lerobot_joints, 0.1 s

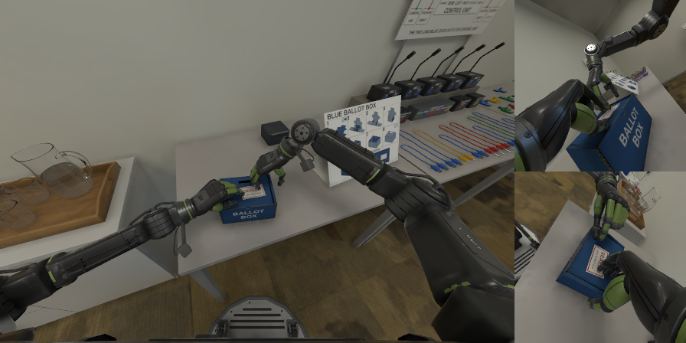R joints 67 27 -64 87 89 -77 -43, 482 -39 111, 3 -7 -100, -8 99 -7, 58, tips 15 10 124, 21 83 125, 4 83 125, -12 84 122, -27 86 109. L joints 25 57 -55 120 7 4 43, 418 62 121, 44 -65 -62, -32 53 -79, 14, tips 12 -25 125, 15 -64 125, 6 -44 74, -10 -40 66, -22 -39 60. Torso joints 360. Base. Head 0 46. Camera 99 3 571, 70 0 -72, 0 -100 0
{"right_j1.pos": 67.2, "right_j2.pos": 27.1, "right_j3.pos": -64.1, "right_j4.pos": 86.9, "right_j5.pos": 89.5, "right_j6.pos": -77.4, "right_j7.pos": -42.5, "right_grip.pos": 61, "right_thumb_x.pos": 14.9, "right_thumb_y.pos": 9.7, "right_thumb_z.pos": 124.1, "right_index_x.pos": 21.2, "right_index_y.pos": 83.4, "right_index_z.pos": 125.3, "right_middle_x.pos": 3.8, "right_middle_y.pos": 82.7, "right_middle_z.pos": 125.2, "right_ring_x.pos": -12.3, "right_ring_y.pos": 83.8, "right_ring_z.pos": 121.6, "right_little_x.pos": -27.3, "right_little_y.pos": 85.8, "right_little_z.pos": 109.4, "left_j1.pos": 24.9, "left_j2.pos": 57.1, "left_j3.pos": -54.6, "left_j4.pos": 120.4, "left_j5.pos": 7.2, "left_j6.pos": 4.4, "left_j7.pos": 43.2, "left_grip.pos": 14, "left_thumb_x.pos": 12.0, "left_thumb_y.pos": -25.0, "left_thumb_z.pos": 124.9, "left_index_x.pos": 15.4, "left_index_y.pos": -63.6, "left_index_z.pos": 125.4, "left_middle_x.pos": 6.5, "left_middle_y.pos": -43.6, "left_middle_z.pos": 74.4, "left_ring_x.pos": -10.3, "left_ring_y.pos": -39.8, "left_ring_z.pos": 66.0, "left_little_x.pos": -21.7, "left_little_y.pos": -38.7, "left_little_z.pos": 59.6, "t1.pos": 360.5, "forward.pos": 0.0, "left.pos": 0.0, "turn_left.pos": 0.0, "pan.pos": -0.1, "tilt.pos": 46.0}

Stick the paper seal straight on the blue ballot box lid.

{"right_j1.pos": 67.1, "right_j2.pos": 26.9, "right_j3.pos": -65.0, "right_j4.pos": 86.1, "right_j5.pos": 88.6, "right_j6.pos": -77.9, "right_j7.pos": -42.5, "right_grip.pos": 58, "right_thumb_x.pos": 14.9, "right_thumb_y.pos": 9.9, "right_thumb_z.pos": 124.1, "right_index_x.pos": 21.3, "right_index_y.pos": 83.6, "right_index_z.pos": 125.3, "right_middle_x.pos": 4.7, "right_middle_y.pos": 78.6, "right_middle_z.pos": 126.2, "right_ring_x.pos": -12.3, "right_ring_y.pos": 83.6, "right_ring_z.pos": 121.6, "right_little_x.pos": -27.4, "right_little_y.pos": 85.9, "right_little_z.pos": 109.4, "left_j1.pos": 25.1, "left_j2.pos": 53.3, "left_j3.pos": -55.7, "left_j4.pos": 119.2, "left_j5.pos": 6.3, "left_j6.pos": 2.1, "left_j7.pos": 42.1, "left_grip.pos": 26, "left_thumb_x.pos": 16.9, "left_thumb_y.pos": -13.3, "left_thumb_z.pos": 126.0, "left_index_x.pos": 14.9, "left_index_y.pos": -63.8, "left_index_z.pos": 125.4, "left_middle_x.pos": 6.4, "left_middle_y.pos": -43.3, "left_middle_z.pos": 73.8, "left_ring_x.pos": -10.4, "left_ring_y.pos": -40.3, "left_ring_z.pos": 66.1, "left_little_x.pos": -21.2, "left_little_y.pos": -39.2, "left_little_z.pos": 59.3, "t1.pos": 360.0, "forward.pos": 0.0, "left.pos": 0.0, "turn_left.pos": 0.0, "pan.pos": -0.2, "tilt.pos": 46.0}
